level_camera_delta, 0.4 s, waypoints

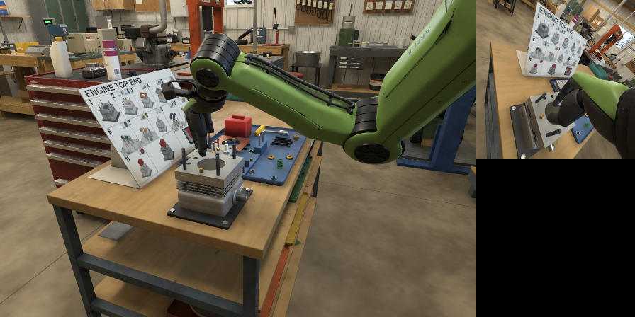R -84 247 602, 3 100 7, -38 -6 92, 8, tips 16 30 125, 15 63 125, 7 43 74, -10 40 66. Base. Camera 1240, 0 42 91, 100 1 0

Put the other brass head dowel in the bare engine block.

R500460500500506500499t500500500i500500500m500500500r500500499 B500500499
